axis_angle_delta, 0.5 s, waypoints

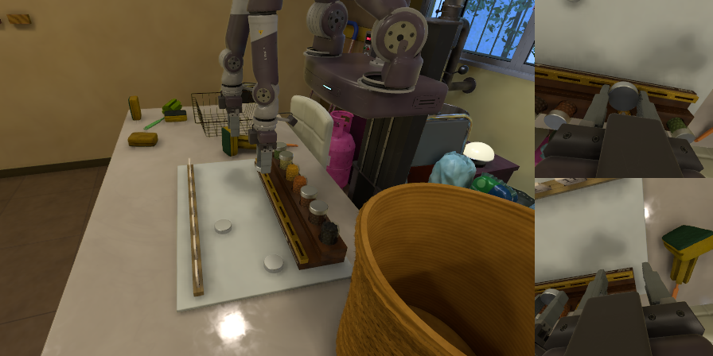R 382 -140 172, 0 0 -100, 0 -100 0, 59. L 319 49 131, 1 0 -100, 0 -100 0, 47. Base. Camera 512 809 582, -22 -81 -54, -97 24 3

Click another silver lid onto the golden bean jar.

right position: 0.0 0.0 0.0; rotation: -0.48 -0.87 0.15 0.6
left position: -9.4 -1.9 -0.1; rotation: -0.78 0.26 0.56 0.7; gripper: 3.8
base: 0.0 0.0 0.0
